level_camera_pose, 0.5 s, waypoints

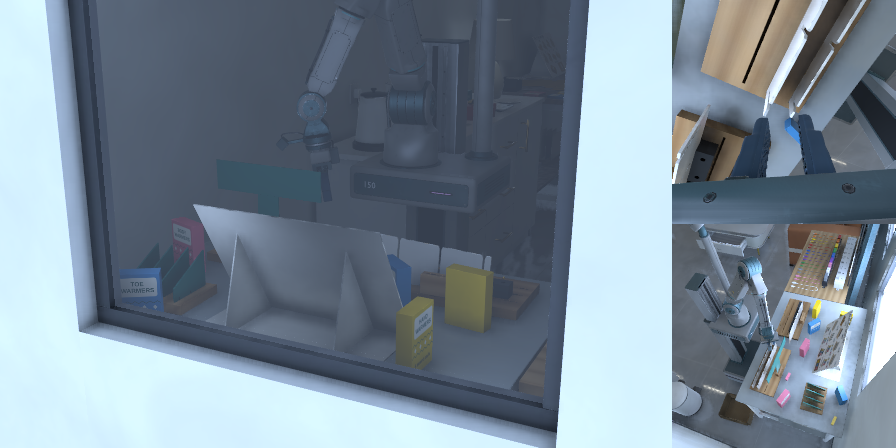R -26 542 2048, 15 99 0, -4 1 100, 24. Base. Camera 1507, 0 29 96, 100 1 0
R493636762515599500496501600024 B500500500

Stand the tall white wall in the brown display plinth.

R469648775500600499547500588024
